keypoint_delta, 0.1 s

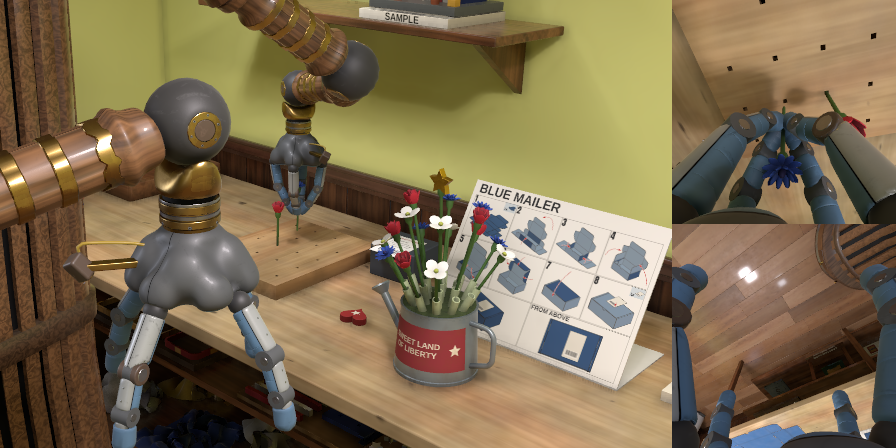R -137 489 856, 0 100 0, 49 0 87, 195, tips 0 -110 179, 109 0 179, 0 109 179, -109 0 179. L -77 702 2080, 0 100 -2, -16 -2 -99, 0, tips 0 9 179, 10 -1 180, 0 -11 179, -9 0 180. Camera 816, 1 34 94, 100 -2 0

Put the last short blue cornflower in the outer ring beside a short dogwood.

R500500500500500501500500500 L500499500501500504499500495t500491495i486500492m500512493r515500492
